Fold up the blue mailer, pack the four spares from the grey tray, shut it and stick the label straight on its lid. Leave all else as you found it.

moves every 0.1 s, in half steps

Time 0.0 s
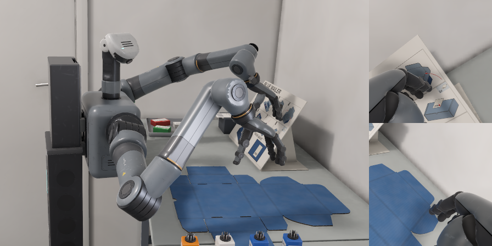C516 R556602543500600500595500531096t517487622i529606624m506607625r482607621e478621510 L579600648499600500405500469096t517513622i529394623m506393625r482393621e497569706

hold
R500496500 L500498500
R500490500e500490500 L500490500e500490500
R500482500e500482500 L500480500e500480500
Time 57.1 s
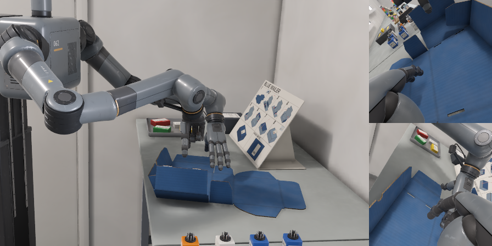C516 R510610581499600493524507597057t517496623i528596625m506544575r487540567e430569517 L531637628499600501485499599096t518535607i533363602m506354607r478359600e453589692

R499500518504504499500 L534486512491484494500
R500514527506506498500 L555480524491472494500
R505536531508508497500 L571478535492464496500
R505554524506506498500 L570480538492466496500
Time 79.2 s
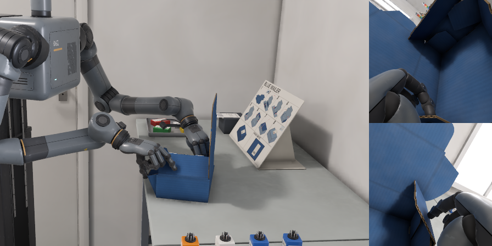C516 R487628571544590502583460461059t517496624i528597625m506544575r487540566e363606546 L521638624530595487468522592000t514470608i524456605m506455563r486457556e427602700

Rt502518501
Rt503526501
Rt504531499
Rt505531496
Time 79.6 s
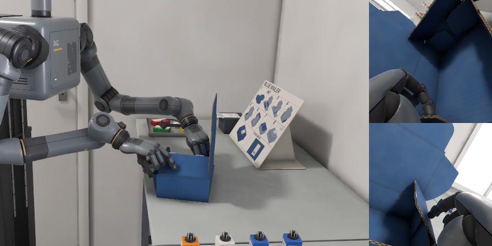C516 R487628571544590502583460461040t519514625i528598625m506544575r487540566e363606546 L521638624530595487468522592000t514470608i524456605m506455563r486457556e427602700

Rt504529494
Rt503519495
Rt501507498i500497500
Rt500497501i500499500
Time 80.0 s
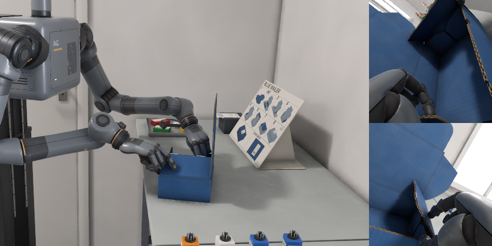C516 R487628570544590502583460461011t523543620i528598625m506544575r487540566e363606546 L521638624530595487468522592000t514470608i524456605m506455563r486457556e427602700

hold
Rt500497501
hold
Rt499491501
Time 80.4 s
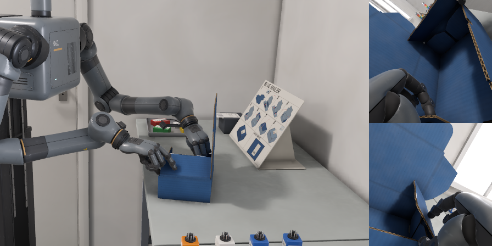C516 R487627571544590502583460461013t523541621i528598625m506544575r487540566e363606546 L521638624530595487468522592000t514470608i524456605m506455563r486457556e427602700

Rt497481501
Rt497479501
Rt497476500
Rt500497500
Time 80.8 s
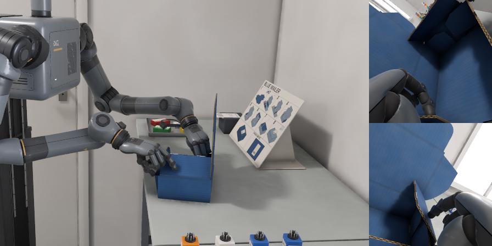C516 R487628571544590502583460461036t520519622i528598625m506544575r487540566e363606546 L521638624530595487468522592000t514470608i524456605m506455563r486457556e427602700

Rt501508500
Rt502515500
Rt503520499
Rt503521497
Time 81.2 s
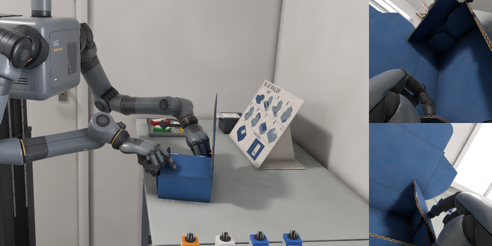C516 R487628571544590502583460461029t521526623i528598625m506544575r487540566e363606546 L521638624530595487468522592000t514470608i524456605m506455563r486457556e427602700

Rt503522495
Rt502513496i500499500
Rt500499499
Rt498483502
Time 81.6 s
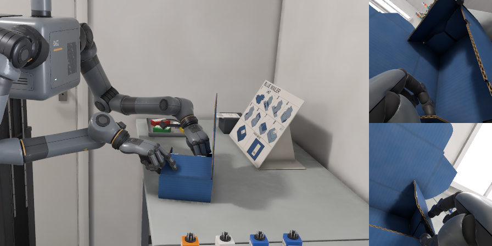C516 R487628571544590502583460461010t524546619i528599624m506544575r487540566e363606546 L521638624530595487468522592000t514470608i524456605m506455563r486457556e427602700

Rt498479503
Rt497473503
R501502502t497476501
R501504502t499496501
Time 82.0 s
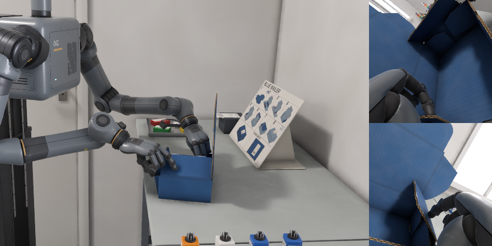C516 R487628571544590502583460461035t521520623i528598624m506544575r487540566e363606546 L521638624530595487468522592000t514470608i524456605m506455563r486457556e427602700

Rt501511500
R501502502t502515499
Rt503521497
Rt503524495
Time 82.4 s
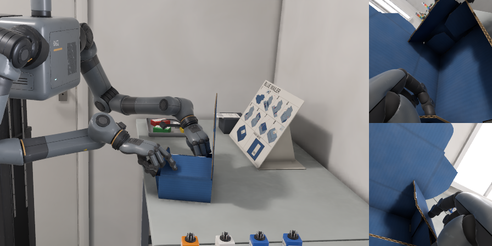C516 R487628571544590502583460461027t522528622i528599624m506544575r487540566e363606546 L521638624530595487468522592000t514470608i524456605m506455563r486457556e427602700

Rt503523494
Rt502514496
Rt500498500
Rt498483504
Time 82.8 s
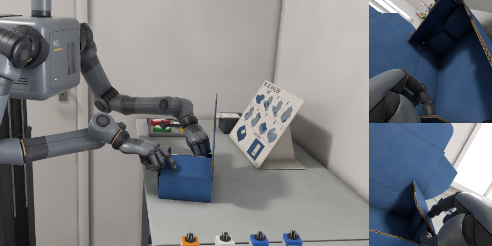C516 R487628571544590502583460461008t524547618i528599624m506544575r487540566e363606546 L521638624530595487468522592000t514470608i524456605m506455563r486457556e427602700

hold
hold
Rt499495501
hold
